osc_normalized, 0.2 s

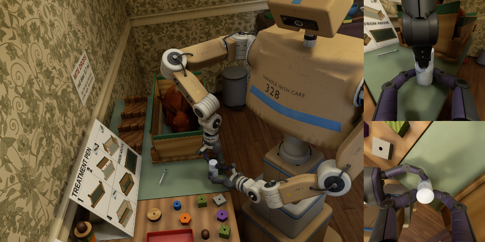R 292 -193 74, 0 0 -100, 7 -100 0, 27, tips 0 -21 145, 0 23 146. L 292 -188 31, 4 -97 -26, -100 -4 0, 28, tips 0 23 145, 0 -22 145. Base. Camera 850 468 984, -44 -66 -61, -78 62 -12

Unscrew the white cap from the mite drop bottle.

[0.000, 0.000, 0.004, -0.001, 0.004, 0.619, 0.81, 0.000, 0.000, 0.000, 0.000, 0.000, 0.000, 0.000, 0.000, 0.000, 0.000, 0.000, 0.000, 0.78, 0.000, 0.000, 0.000, 0.000, 0.000, 0.000, 0.000, 0.000, 0.000]
